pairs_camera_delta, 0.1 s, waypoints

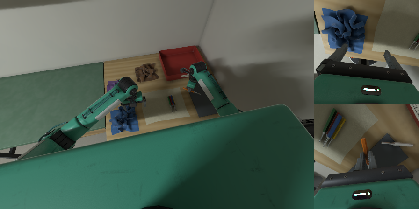R 234 -109 892, 0 46 89, 43 -80 41, 12. L -136 13 762, 0 47 88, 98 -19 10, 110. Base. Head -12 62. Camera 832, 0 -46 -89

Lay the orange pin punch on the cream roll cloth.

R: position x=-12 y=+3 z=-4 rotation rx=-0.1 ry=+2.3 rz=+4.8 grip=-4 | L: position x=+0 y=+0 z=+0 rotation rx=+0.6 ry=+0.0 rz=+0.0 | base forward=+0 left=+0 turn_left=+0.0
